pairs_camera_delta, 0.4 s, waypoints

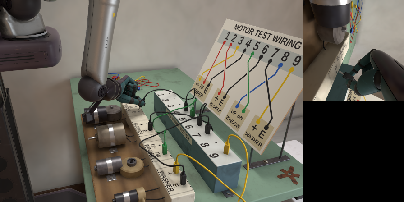R -38 -1 925, 80 36 48, -31 -45 84, 1, tips 17 35 124, 16 57 125, 7 45 62, -10 43 56, -22 42 51. Base. Camera 489, 0 -90 -43

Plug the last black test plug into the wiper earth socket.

position x=+0 y=+1 z=+2 rotation rx=-4.9 ry=+0.7 rz=-1.4 grip=-1 thumb thumb_x=+1 thumb_y=+14 thumb_z=-4 index index_x=+2 index_y=-14 index_z=-5 middle middle_x=+0 middle_y=+0 middle_z=+0 ring ring_x=+0 ring_y=+0 ring_z=+0 little little_x=+1 little_y=-1 little_z=+1 | base forward=+0 left=+0 turn_left=+0.0
